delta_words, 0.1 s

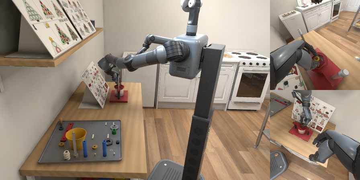R 78 467 1709, 21 94 -27, -98 21 -4, 40, tips 17 18 124, 26 75 125, 6 75 124, -15 75 121. L -122 608 1538, 36 91 -22, -30 -12 -95, 5, tips 17 -32 123, 25 -63 124, 6 -45 63, -13 -42 57. Base. Camera 739, 1 40 92, 100 -3 0

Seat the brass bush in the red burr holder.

R near 1 close 1t500500500i500500500m500500500r500500500 L right 1 down 1 tipaway 0 close 5t505489497i499511496m500500500r500499499
